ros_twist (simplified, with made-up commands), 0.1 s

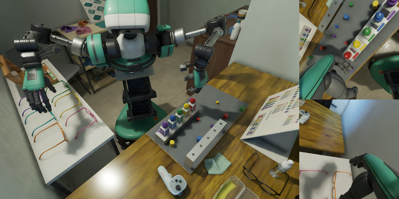R 444 -398 276, 0 0 -100, 100 0 0, 96, tips 15 -12 123, 21 106 124, 4 106 125, -13 107 122, -28 104 102. L 417 246 188, -68 -14 -72, -67 -29 68, 42, tips 15 -18 124, 24 -75 125, 6 -75 125, -10 -41 66, -22 -39 59. Base. Camera 987 -66 706, -70 12 -70, 22 97 -5

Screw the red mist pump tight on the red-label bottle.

right_twist: {linear: {x: 0.000, y: 0.000, z: 0.000}, angular: {x: 0.00, y: 0.00, z: 0.00}}
right_gripper: {position: 0.096}
right_thumb: {thumb_x: 0.000, thumb_y: 0.000, thumb_z: 0.000}
right_index: {index_x: 0.000, index_y: 0.000, index_z: 0.000}
right_middle: {middle_x: 0.000, middle_y: 0.000, middle_z: 0.000}
right_ring: {ring_x: 0.000, ring_y: 0.000, ring_z: 0.000}
right_little: {little_x: 0.000, little_y: 0.000, little_z: 0.000}
left_twist: {linear: {x: 0.068, y: 0.011, z: -0.028}, angular: {x: 0.93, y: -0.47, z: 1.48}}
left_gripper: {position: 0.042}
left_thumb: {thumb_x: 0.000, thumb_y: 0.000, thumb_z: 0.000}
left_index: {index_x: 0.000, index_y: 0.000, index_z: 0.000}
left_middle: {middle_x: 0.000, middle_y: 0.000, middle_z: 0.000}
left_ring: {ring_x: 0.000, ring_y: 0.000, ring_z: 0.000}
left_little: {little_x: 0.000, little_y: 0.000, little_z: 0.000}
cmd_vel: {linear: {x: 0.000, y: 0.000}, angular: {z: 0.00}}
